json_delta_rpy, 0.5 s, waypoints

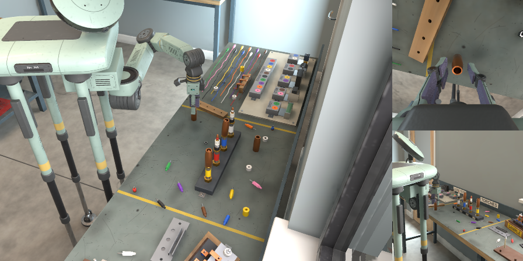R 514 44 921, 0 0 -100, -15 -99 0, 44. Base. Camera 444 -1230 1854, 5 76 -64, 100 -6 0

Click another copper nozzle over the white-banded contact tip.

{"arm": {"position": {"x": -0.1, "y": 0.0, "z": -27.7}, "rotation": {"roll": 0.0, "pitch": -0.5, "yaw": 0.0}, "grip": 0.14}}
